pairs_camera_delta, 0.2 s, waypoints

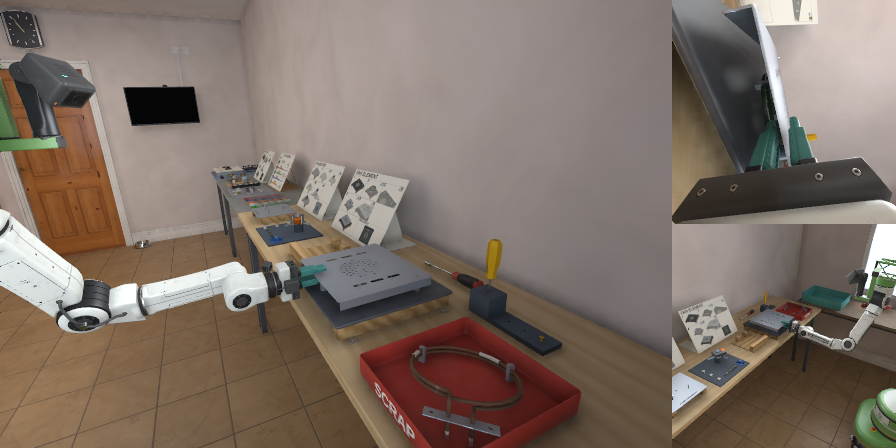R -41 136 920, 91 -17 37, -6 -96 -29, 18. Base. Camera 479, -5 -96 -29

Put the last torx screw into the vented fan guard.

position x=-22 y=+4 z=-8 | base forward=+0 left=+0 turn_left=+0.0
